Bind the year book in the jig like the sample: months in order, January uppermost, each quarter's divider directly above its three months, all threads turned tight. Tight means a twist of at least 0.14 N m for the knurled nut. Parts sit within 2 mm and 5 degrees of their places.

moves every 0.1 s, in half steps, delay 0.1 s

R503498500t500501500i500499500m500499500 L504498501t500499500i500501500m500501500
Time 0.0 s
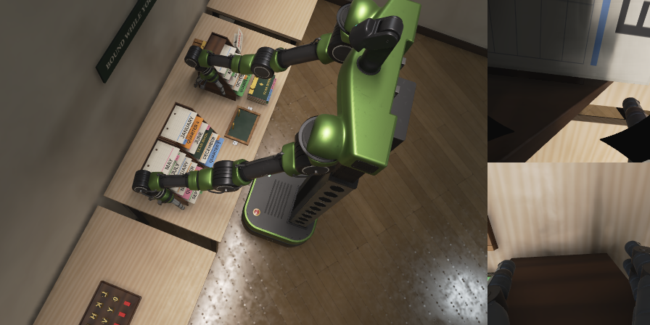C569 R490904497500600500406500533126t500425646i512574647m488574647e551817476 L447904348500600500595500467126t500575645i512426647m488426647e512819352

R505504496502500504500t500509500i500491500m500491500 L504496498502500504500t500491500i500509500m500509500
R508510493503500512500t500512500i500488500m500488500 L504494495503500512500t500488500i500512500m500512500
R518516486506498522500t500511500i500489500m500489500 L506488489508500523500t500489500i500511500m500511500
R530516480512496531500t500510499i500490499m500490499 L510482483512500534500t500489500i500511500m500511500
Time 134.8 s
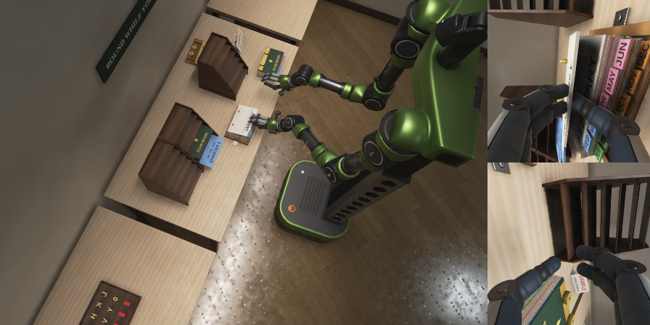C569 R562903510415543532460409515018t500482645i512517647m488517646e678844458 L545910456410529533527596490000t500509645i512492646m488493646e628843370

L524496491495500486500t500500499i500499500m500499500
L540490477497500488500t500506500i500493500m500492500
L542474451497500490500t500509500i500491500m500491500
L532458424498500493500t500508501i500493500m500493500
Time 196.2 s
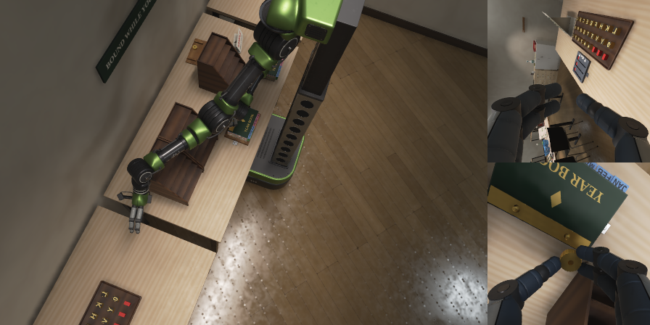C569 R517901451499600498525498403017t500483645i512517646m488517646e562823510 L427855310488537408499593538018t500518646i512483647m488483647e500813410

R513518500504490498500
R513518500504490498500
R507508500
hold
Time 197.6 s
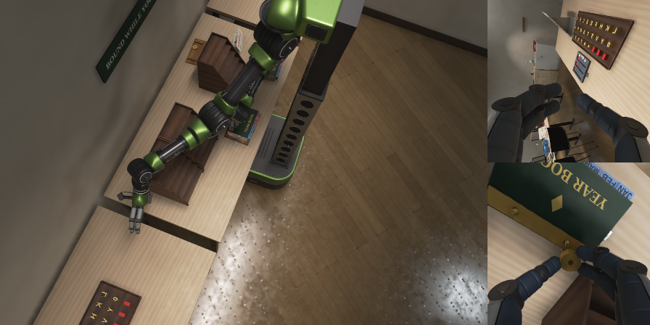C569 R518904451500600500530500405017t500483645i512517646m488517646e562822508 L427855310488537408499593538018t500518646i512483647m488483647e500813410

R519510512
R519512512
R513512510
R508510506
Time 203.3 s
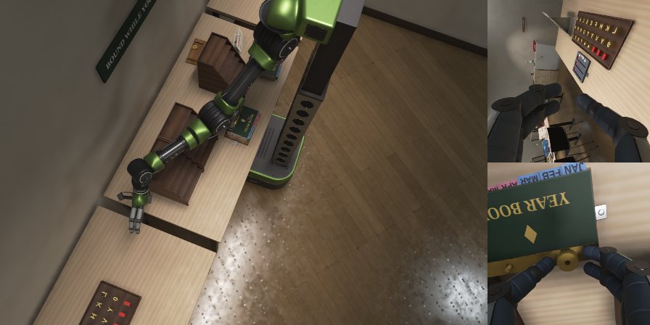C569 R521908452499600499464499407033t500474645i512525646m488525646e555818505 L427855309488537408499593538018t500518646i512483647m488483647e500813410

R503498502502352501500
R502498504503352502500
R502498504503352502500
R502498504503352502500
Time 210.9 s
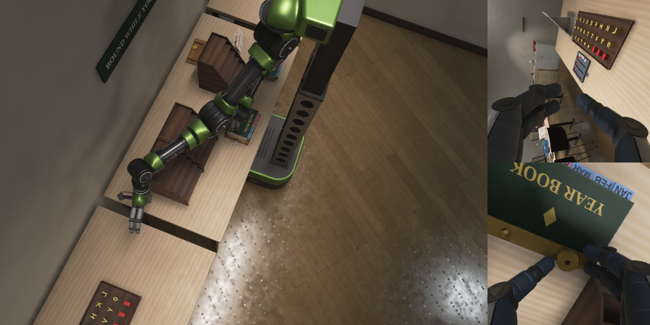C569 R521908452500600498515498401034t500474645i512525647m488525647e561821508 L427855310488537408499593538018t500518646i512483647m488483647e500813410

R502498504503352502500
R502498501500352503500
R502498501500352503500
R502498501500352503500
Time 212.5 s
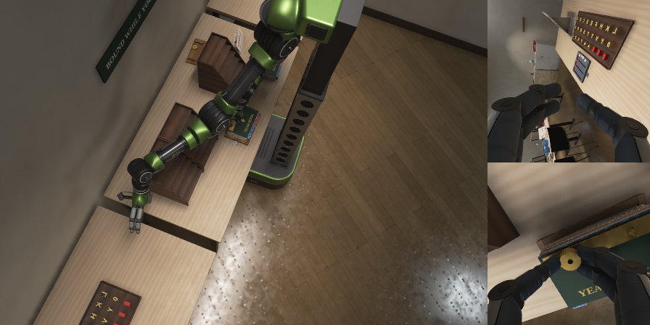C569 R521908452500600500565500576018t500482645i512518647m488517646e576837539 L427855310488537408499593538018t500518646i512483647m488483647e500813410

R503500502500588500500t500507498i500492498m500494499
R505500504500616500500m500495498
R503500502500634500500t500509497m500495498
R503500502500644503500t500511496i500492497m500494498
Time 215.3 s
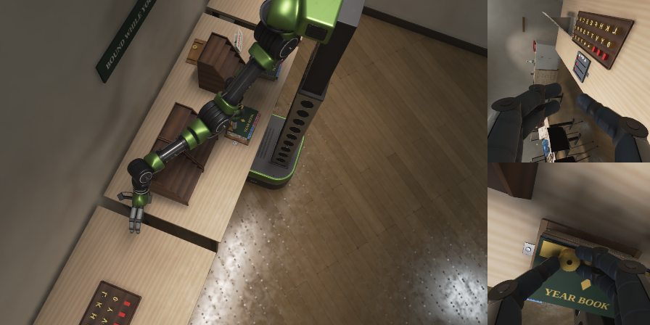C569 R521909452500600502495498600016t500482645i512516646m488515646e571836537 L427855309488537408499593538018t500518646i512483647m488483647e500813410

R501498498496566502500t500501500i500499500m500499500
Rt500499500i500501500m500501500
R503498500499510502500t500497500i500502500m500502500
Rt500496500i500503500m500503500
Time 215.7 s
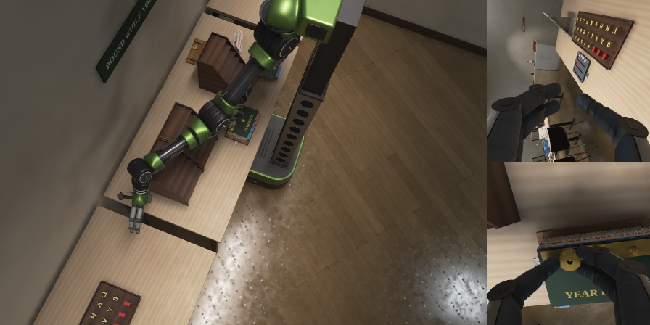C569 R521908452500600500540500592019t500481645i512518647m488517646e575837539 L427855310488537408499593538018t500518646i512483647m488483647e500813410

Rt500494500i500506500m500507500
R502500501i500507500
Ri500505500m500505500
Rt500498500i500502500
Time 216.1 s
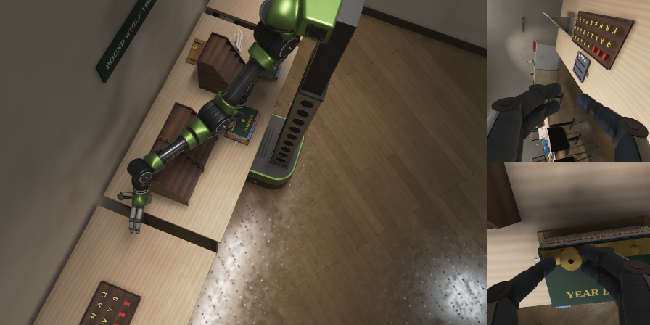C569 R521908452500600500541500591031t500475645i512524647m488523646e575837539 L427855309488537408499593538018t500518646i512483647m488483647e500813410

hold
R503498502500486500500m500501500
R503498502500452500500
R503496502500416500500
R503496502500386500500
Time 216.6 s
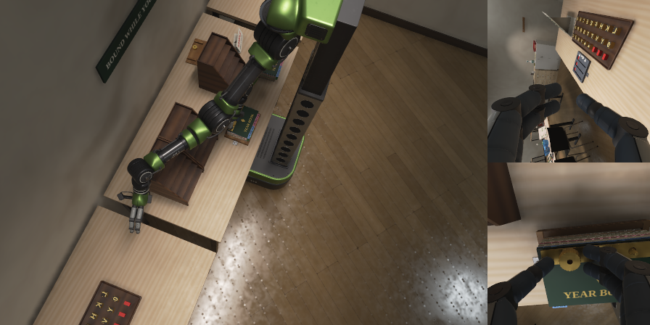C569 R521909452500600500532500595034t500474645i512525647m488525647e575837539 L427855310488537408499593538018t500518646i512483647m488483647e500813410

R503496500500368500500
R502496497497358500500
R502498497497354500500
R501498498498352499500
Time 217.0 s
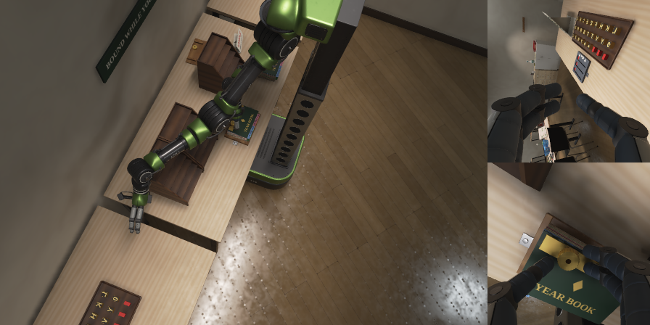C569 R521908452499600501464499593034t500474645i512525647m488525647e568835534 L427855310488537408499593538018t500518646i512483647m488483647e500813410

R503496500498352499500
R504496501500352497500
R503496502501352498500
R503496502501352498500
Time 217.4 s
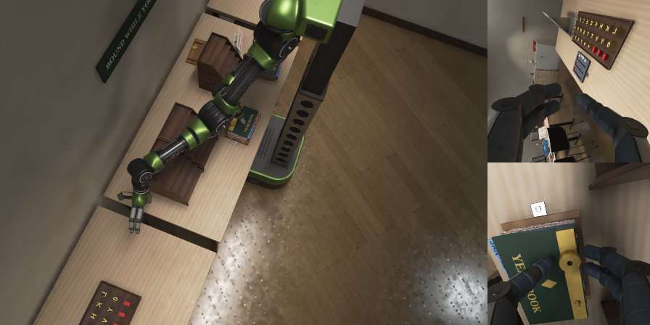C569 R521909452499600500406499534034t500474645i512525647m488525647e558828523 L427855309488537408499593538018t500518646i512483647m488483647e500813410

R505496504503352500500
R505496504503352500500
R505496504503352500500
R503496502503352500500
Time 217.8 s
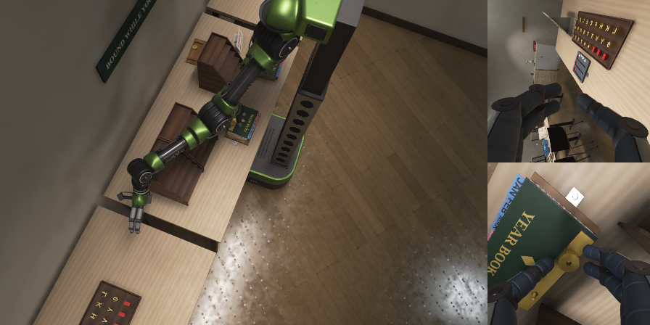C569 R521908452499600499408499460034t500474645i512525647m488525647e553819510 L427855309488537408499593538018t500518646i512483647m488483647e500813410

R503498502502352501500
R503498502502352501500
R503498502502352501500
R505498504502352501500
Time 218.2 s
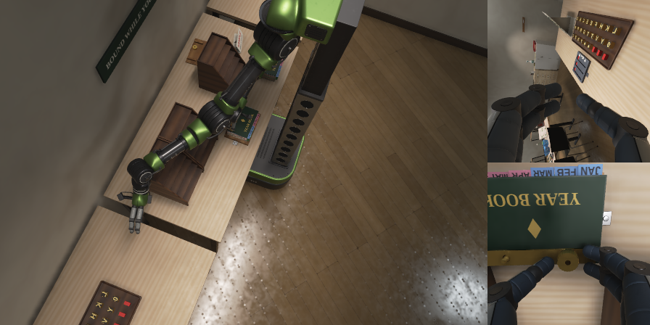C569 R521908452500600499481499402034t500474645i512525647m488525647e557818505 L427855309488537408499593538018t500518646i512483647m488483647e500813410

R502498504502352501500
R502498504502352501500
R500498503500352503500
R503498502500352503500
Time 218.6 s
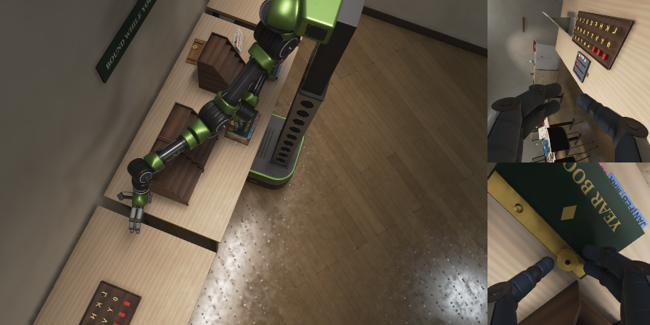C569 R521908452501600499562499421034t500474645i512525647m488525647e567827514 L427855310488537408499593538018t500518646i512483647m488483647e500813410

R503498502500352503500
R503498502500352503500
R502498501500354503500t500502500i500497500m500498500
R502498501498360503500t500511500i500489500m500489500
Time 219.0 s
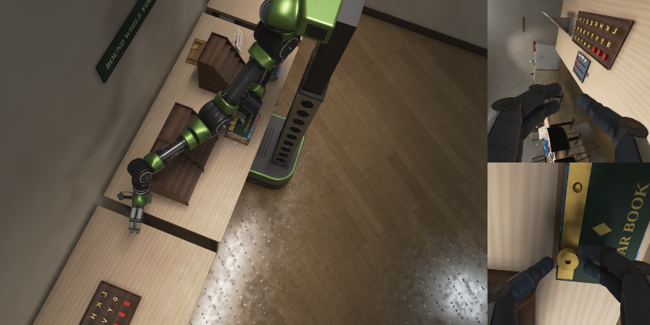C569 R521908452501600500600499495034t500474645i512525647m488525647e573834528 L427855310488537408499593538018t500518646i512483647m488483647e500813410

R500500500498370503500t500503499i500498499m500498499
R500500500496392502500t500501500i500498500m500499500
R500500500496430502500t500499500i500495500m500495500
Rt500506499i500495499m500496499
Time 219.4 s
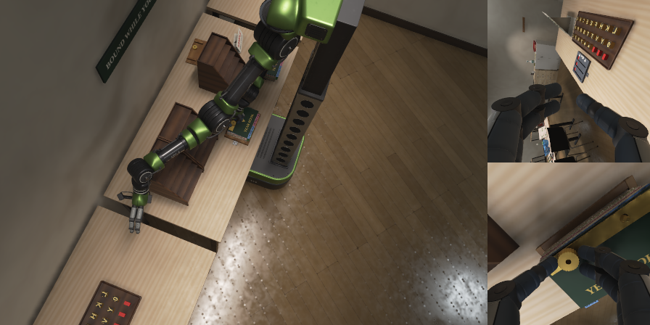C569 R521909452500600501575499566025t500478645i512520646m488520646e576837538 L427855310488537408499593538018t500518646i512483647m488483647e500813410

Rt500511497i500492498m500492498
Rt500513495i500491496m500492497
Rt500507498i500493498m500496499
R502498501500502500500m500496499
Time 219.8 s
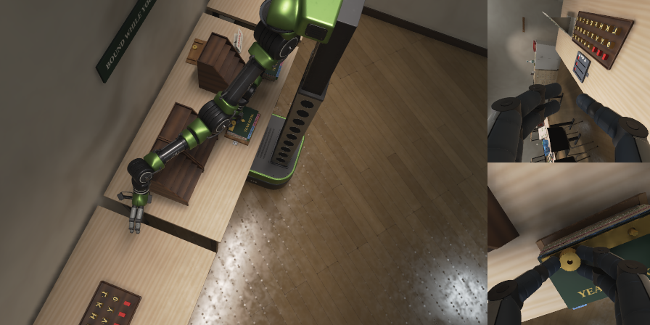C569 R521909452500600499565501576017t500482644i512517646m488516646e576837539 L427855309488537408499593538018t500518646i512483647m488483647e500813410

R503498502500532500500
R503498502501568498500
R503500502503602500500
R502500504502626501500t500508498
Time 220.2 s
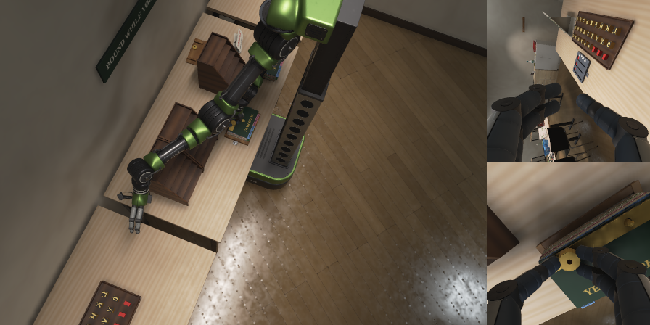C569 R521909452501600500580499560017t500481645i512517646m488515646e576837538 L427855310488537408499593538018t500518646i512483647m488483647e500813410

R503500502500640503500t500510497i500493498m500496499
R502498504500646503500t500511496i500492497m500495498
R502498504500648503500
R503500502502650501500
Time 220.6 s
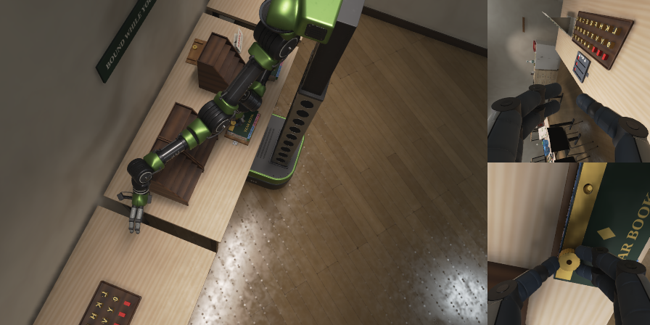C569 R521909452501600499599499486017t500481645i512516646m488515646e574834529 L427855309488537408499593538018t500518646i512483647m488483647e500813410

R503498502502650501500t500511496
R505498504503650500500
R505498504503648500500
R506498502501648498500
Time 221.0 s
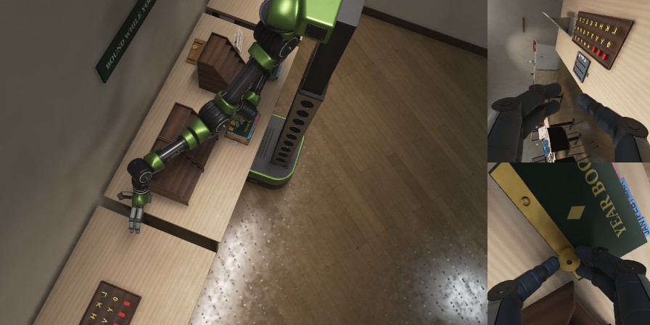C569 R521909452500600499554499416016t500482645i512516646m488515645e567827514 L427855310488537408499593538018t500518646i512483647m488483647e500813410

R506498502501648498500
R506498502501650498500
R506498502501650496500
R506498502500650497500
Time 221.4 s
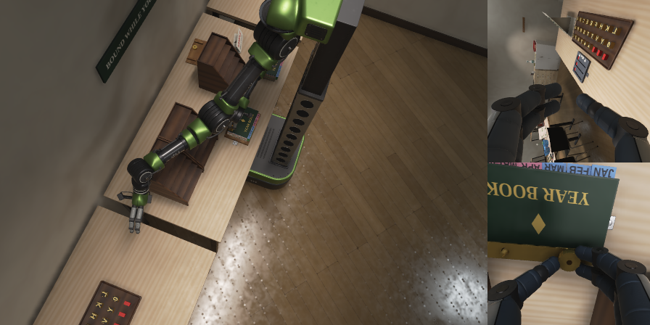C569 R521909452498600499472499404017t500482645i512516646m488515645e558818505 L427855310488537408499593538018t500518646i512483647m488483647e500813410

R504498501500650497500
R506498499500650497500
R504498498498650496500
R504498498497648498500
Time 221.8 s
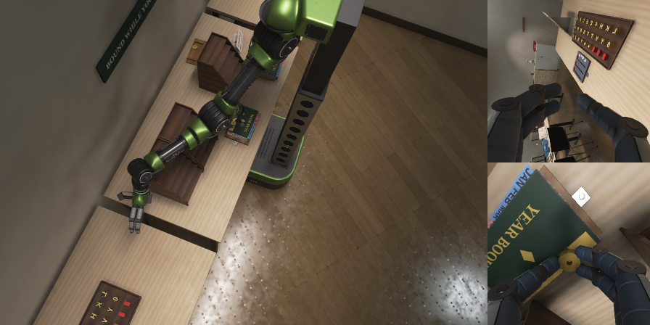C569 R521909452498600501409499459017t500482645i512516646m488515645e553819509 L427855310488537408499593538018t500518646i512483647m488483647e500813410

R503498500497648498500
R503498500498650499500
R501498498497650498500
R501498498497650500500
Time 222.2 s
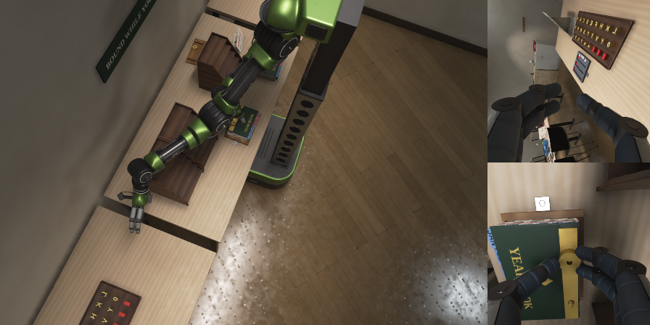C569 R521909452499600501409499541017t500482645i512516646m488515645e558828522 L427855310488537408499593538018t500518646i512483647m488483647e500813410

R500498500497650500500
R500498500497650500500
R500498500496646502500
R500498500496634502500
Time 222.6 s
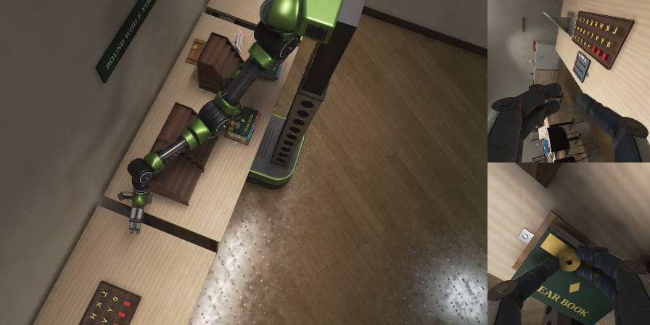C569 R521909452500600502472498596017t500482645i512516646m488515645e568835533 L427855309488537408499593538018t500518646i512483647m488483647e500813410

R502498501496622502500t500510497i500493498
R500498500496590502500t500504499i500497499m500498500
R503498500496552502500t500499500i500501500m500501500
Rt500498500i500502500m500502500
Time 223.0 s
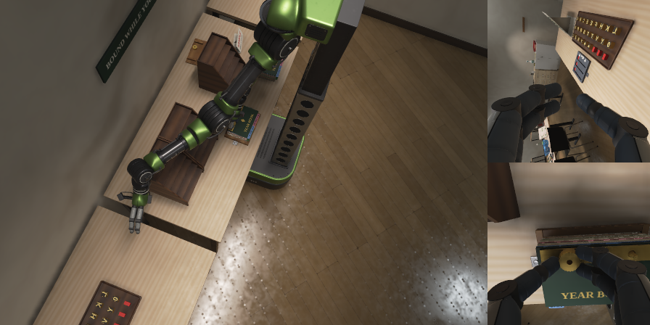C569 R521909452501600501536499593018t500481645i512517646m488516646e574837539 L427855309488537408499593538018t500518646i512483647m488483647e500813410

Rt500497500i500503500m500503500
R502500501t500496500i500503500m500504500
Rt500495500i500506500m500506500
Rm500506500
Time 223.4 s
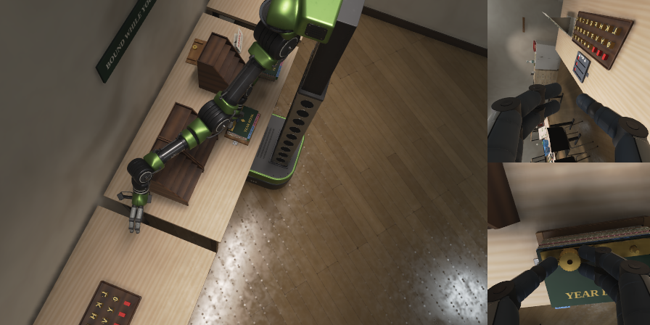C569 R521909452500600500541500591025t500478645i512520647m488519646e575837539 L427855310488537408499593538018t500518646i512483647m488483647e500813410

Rm500505501
R503498502502488501500
R503498502502456501500
R503496502500420500500
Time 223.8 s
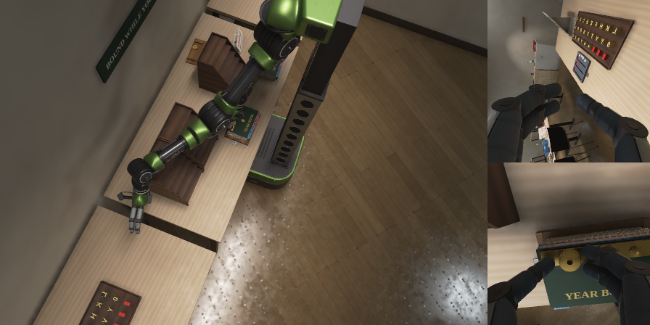C569 R521909452500600500537500593033t500475645i512525647m488524647e575837539 L427855310488537408499593538018t500518646i512483647m488483647e500813410

R503496500500390500500
R501496498498370499500
R502496497497358500500
R502496497497352500500
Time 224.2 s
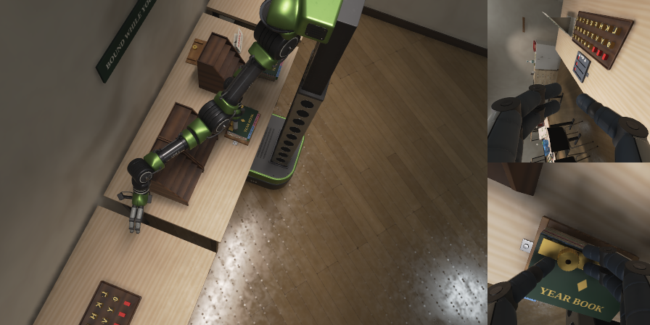C569 R521909452500600502476498597033t500475645i512525647m488525647e571836536 L427855310488537408499593538018t500518646i512483647m488483647e500813410

R503496500498352499500
R503496500498352499500
R504496501500352497500
R503498502501352498500
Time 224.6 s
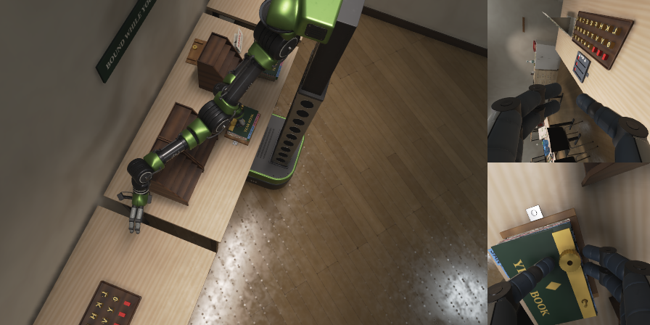C569 R521909452499600500411499545033t500475645i512525647m488525647e561831526 L427855309488537408499593538018t500518646i512483647m488483647e500813410

R503496502501352498500
R503496502501352498500
R505496504501352498500
R505496504503352500500
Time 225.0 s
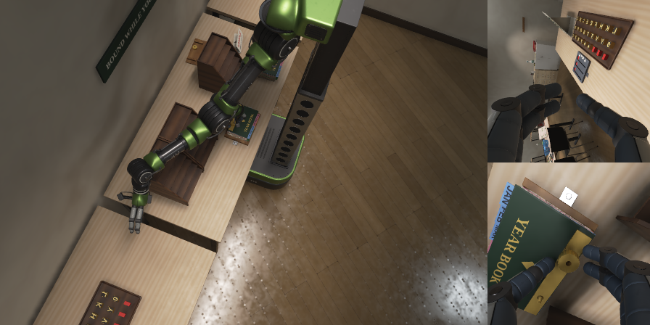C569 R521909452499600499407499462033t500475645i512525647m488525647e553821513 L427855309488537408499593538018t500518646i512483647m488483647e500813410

R505496504503352500500
R503496502502352501500
R503498502502352501500
R503498502502352501500
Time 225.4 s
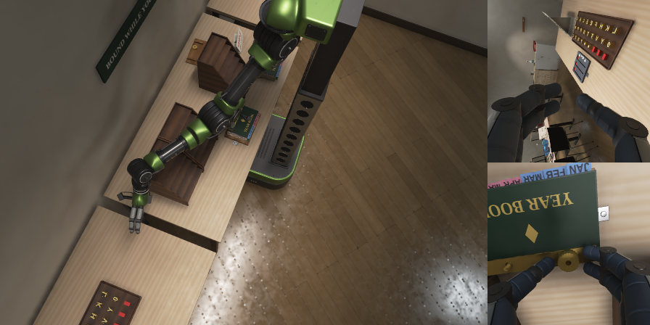C569 R521909452500600499458499409033t500475645i512525647m488525647e555817505 L427855309488537408499593538018t500518646i512483647m488483647e500813410

R503498502502352501500
R502498504502352501500
R502498504502352501500
R502498504500352503500
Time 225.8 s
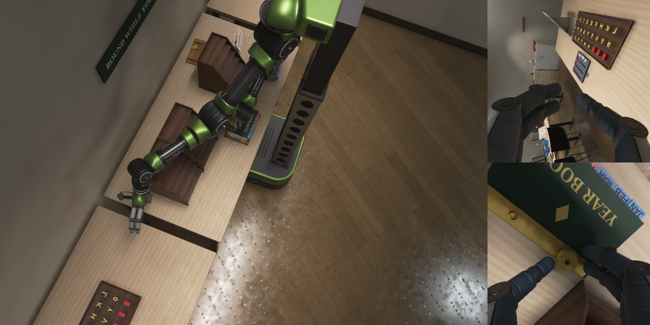C569 R521909452501600499551499414033t500475645i512525647m488525647e564824510 L427855310488537408499593538018t500518646i512483647m488483647e500813410

R503498502500352503500
R503498502500352503500
R502498501500352503500
R502498501499354502500i500498500m500498500
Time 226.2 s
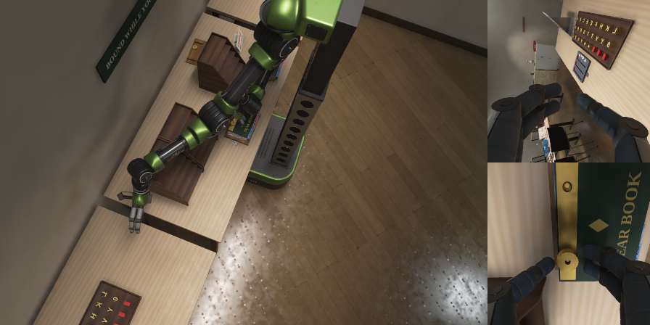C569 R521909452501600500598499483033t500475645i512525647m488525647e572832524 L427855310488537408499593538018t500518646i512483647m488483647e500813410

R502498501498360503500t500509501i500490500m500490500
R502500501498368503500t500502500i500498500m500498500
R500500500498388503500i500499500m500499500
R500500500496426502500t500500499i500495500m500495500
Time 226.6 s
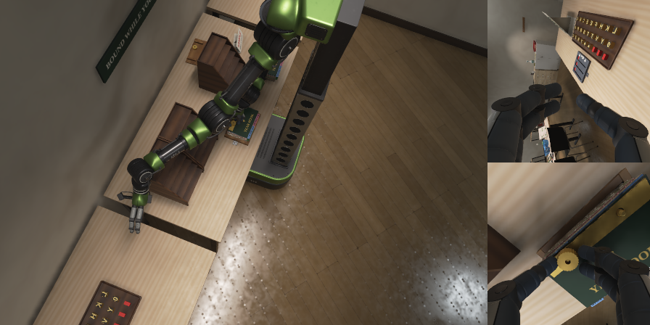C569 R521909452501600501581499559025t500478646i512520647m488520647e576836536 L427855310488537408499593538018t500518646i512483647m488483647e500813410

R498498499t500508498i500494498m500494498
Rt500514496i500490497m500489497
Rt500517494i500488495m500489495
Rm500489496
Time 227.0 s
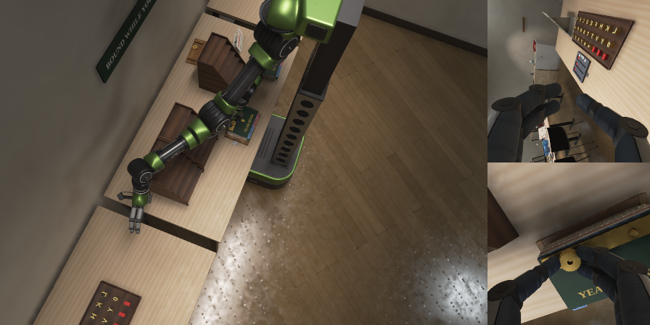C569 R521909452500600500565500576017t500483644i512517646m488516646e576837539 L427855310488537408499593538018t500518646i512483647m488483647e500813410

Rt500513495i500488496m500489496
R503498502500526500500
R503498502500564500500
R503498502503598500500
R503498502502622501500
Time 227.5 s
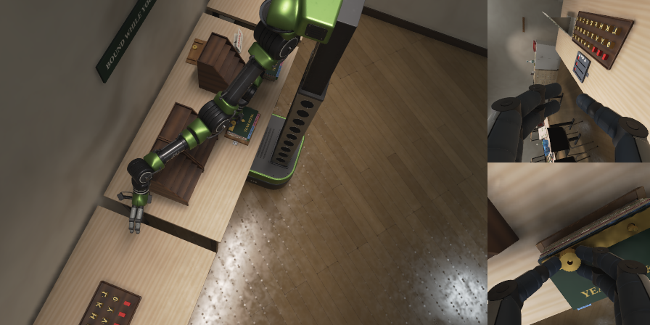C569 R521909452500600500574500567016t500483644i512516646m488515646e576837538 L427855310488537408499593538018t500518646i512483647m488483647e500813410

R503498502502636501500
R502498504500644503500
R502498504500646503500
R503498502500646503500
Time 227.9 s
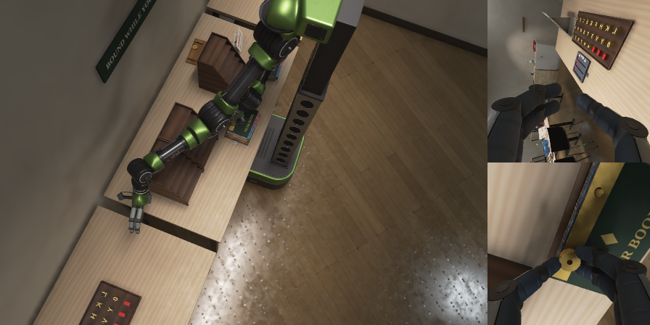C569 R521909452501600500600499500016t500483644i512516646m488515646e574834529 L427855310488537408499593538018t500518646i512483647m488483647e500813410

R503498502502646501500
R503498502502646501500
R503498502503646500500
R506498502503646500500
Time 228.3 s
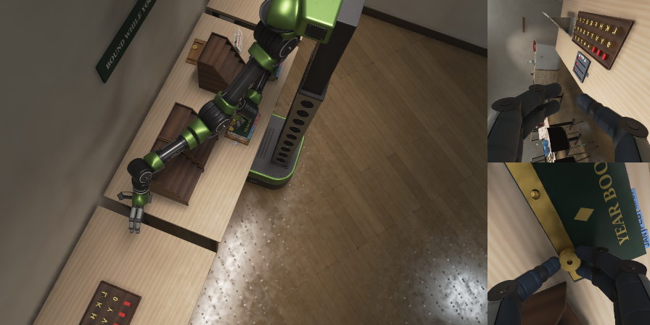C569 R521909452500600499567499426016t500483644i512516646m488515646e567828515 L427855310488537408499593538018t500518646i512483647m488483647e500813410

R506498502501648498500
R506498502501648498500
R504498501501640498500
R504498501501618498500
